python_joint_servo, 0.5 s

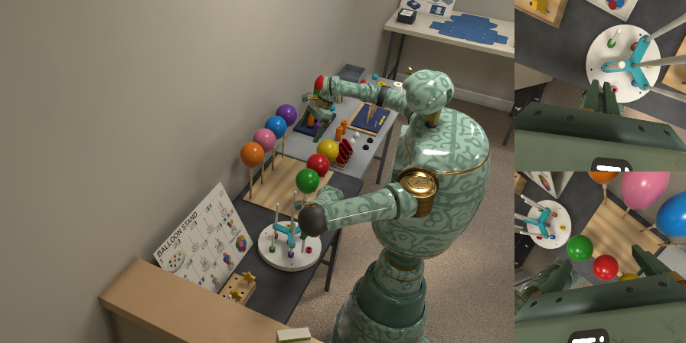R joints 59 55 -44 116 111 -111 44, 469 -245 345, 28 24 -93, 66 -75 0, 109. L joints 90 37 -122 128 68 -84 132, 370 158 172, 34 2 -94, 4 -100 -1, 9. Torso joints 411. Base. Camera 161 1460 1497, 23 -75 -62, -95 -32 4
right.servo_j([1.022, 0.954, -0.767, 2.020, 1.930, -1.935, 0.775])
right.gripper.move(0.109)
left.servo_j([1.571, 0.653, -2.132, 2.239, 1.189, -1.467, 2.295])
left.gripper.move(0.009)
torso.move(0.411)
base.move(0.000, 0.000, 0.000)

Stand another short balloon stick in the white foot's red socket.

left.servo_j([1.487, 0.434, -2.114, 2.148, 1.201, -1.527, 2.445])
left.gripper.move(0.000)
